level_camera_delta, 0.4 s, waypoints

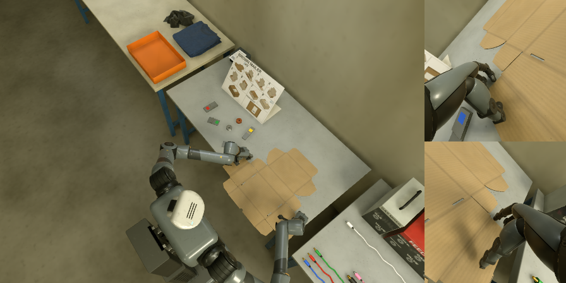R 411 1617 339, -8 99 -9, 70 12 71, 67, tips 17 -13 122, 28 97 126, 6 44 75, -13 40 67. L 137 1631 731, -12 99 -6, -89 -13 -43, 33, tips 17 -13 110, 27 -80 112, 6 -44 75, -13 -40 67. Base. Camera 2438, -3 88 47, 100 3 0

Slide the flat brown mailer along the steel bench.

R497502498499500501491t500507502i499493500m500500500r500500500 L497503499500500501501t500500499i500500501m500501500r500500500 B500500500
